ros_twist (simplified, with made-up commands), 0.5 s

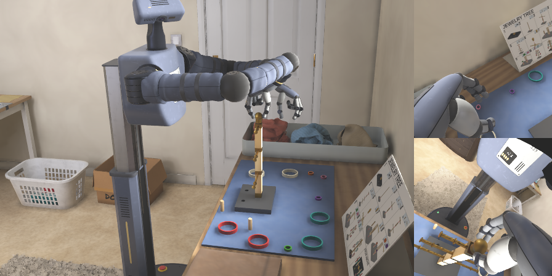R 435 -3 372, 0 0 -100, -100 9 0, 24, tips 15 27 124, 24 66 126, 6 67 125, -10 40 64, -21 39 58. L 530 186 311, -3 -30 -95, -100 10 0, 38, tips 15 -21 125, 24 -73 126, 6 -73 125, -10 -40 66, -22 -39 60. Base. Camera 655 -1616 892, -24 91 -35, 97 24 -4

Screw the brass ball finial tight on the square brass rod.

right_twist: {linear: {x: 0.001, y: 0.001, z: -0.001}, angular: {x: 0.01, y: -0.01, z: -2.02}}
right_gripper: {position: 0.008}
right_thumb: {thumb_x: 0.002, thumb_y: 0.001, thumb_z: -0.001}
right_index: {index_x: 0.000, index_y: -0.004, index_z: -0.003}
right_middle: {middle_x: 0.001, middle_y: -0.004, middle_z: -0.002}
right_ring: {ring_x: 0.000, ring_y: 0.000, ring_z: -0.009}
right_little: {little_x: 0.000, little_y: 0.000, little_z: -0.006}
left_twist: {linear: {x: 0.000, y: 0.000, z: 0.000}, angular: {x: 0.00, y: 0.00, z: 0.00}}
left_gripper: {position: 0.038}
left_thumb: {thumb_x: 0.000, thumb_y: 0.000, thumb_z: 0.000}
left_index: {index_x: 0.000, index_y: 0.000, index_z: 0.000}
left_middle: {middle_x: 0.000, middle_y: 0.000, middle_z: 0.000}
left_ring: {ring_x: 0.000, ring_y: 0.000, ring_z: 0.000}
left_little: {little_x: 0.000, little_y: 0.000, little_z: 0.000}
cmd_vel: {linear: {x: 0.000, y: 0.000}, angular: {z: 0.000}}
